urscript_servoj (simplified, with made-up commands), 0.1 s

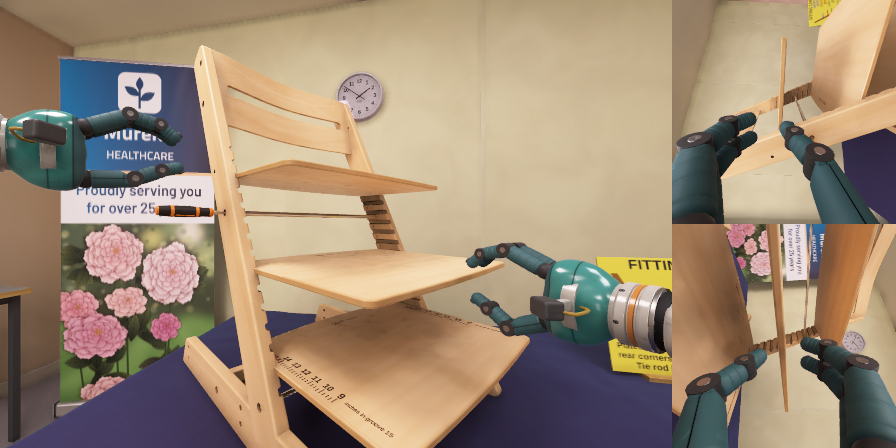R joints 20 40 -8 109 42 -19 2, 590 -236 291, 91 42 2, -2 -1 100, 36, tips 0 -28 145, 12 26 146, -12 26 146. L joints 103 85 -105 97 55 29 47, 605 219 459, 65 -76 0, 1 1 -100, 24, tips 0 4 152, 12 -38 147, -12 -38 147. Torso joints 483. Base. Head -3 0. Camera 198 -4 373, 100 -5 0, -5 -100 0
right: servoj([0.3494, 0.6957, -0.1345, 1.9100, 0.7373, -0.3377, 0.0344])
right: rq_move(181)
right: set_thumb([0.000, -0.028, 0.145])
right: set_index([0.012, 0.026, 0.146])
right: set_middle([-0.012, 0.026, 0.146])
left: servoj([1.7940, 1.4807, -1.8404, 1.6941, 0.9589, 0.5100, 0.8133])
left: rq_move(206)
left: set_thumb([0.000, 0.004, 0.152])
left: set_index([0.012, -0.038, 0.147])
left: set_middle([-0.012, -0.038, 0.147])
set_torso([0.483])
set_base([0.000, 0.000, 0.0000])
set_head([-0.0487, -0.0007])

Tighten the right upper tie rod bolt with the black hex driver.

right: servoj([0.4151, 0.6658, -0.1599, 1.8444, 0.7282, -0.3437, 0.0233])
right: set_thumb([0.000, -0.027, 0.145])
left: servoj([1.7906, 1.4780, -1.8413, 1.6922, 0.9596, 0.5113, 0.8127])
left: set_middle([-0.012, -0.037, 0.147])
set_base([0.000, 0.000, 0.0002])
